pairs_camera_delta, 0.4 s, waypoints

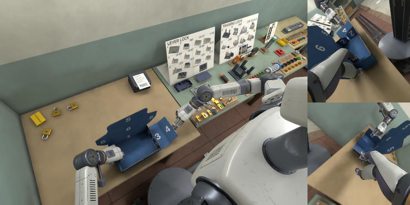R 160 120 986, -18 56 81, -77 44 -47, 35, tips 16 47 122, 21 98 126, 4 96 126, -9 32 64, -19 29 66. L -189 295 850, -12 52 85, -85 39 -36, 6, tips 16 -39 124, 22 -61 127, 6 -60 128, -9 -38 57, -21 -38 55. Base. Camera 934, 12 -52 -84

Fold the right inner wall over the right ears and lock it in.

R: position x=-49 y=+28 z=-22 rotation rx=-9.4 ry=-8.8 rz=+9.3 grip=+4 thumb thumb_x=+0 thumb_y=+0 thumb_z=+0 index index_x=+0 index_y=+0 index_z=+0 middle middle_x=-1 middle_y=+10 middle_z=-2 ring ring_x=-1 ring_y=+5 ring_z=-4 little little_x=+1 little_y=+3 little_z=-5 | L: position x=+0 y=+1 z=+2 rotation rx=-0.2 ry=+0.1 rz=-0.2 grip=-6 thumb thumb_x=+1 thumb_y=-7 thumb_z=-2 index index_x=+0 index_y=+3 index_z=-1 middle middle_x=+0 middle_y=+3 middle_z=-1 ring ring_x=+0 ring_y=+0 ring_z=+0 little little_x=+0 little_y=+0 little_z=+1 | base forward=+0 left=+0 turn_left=+0.0
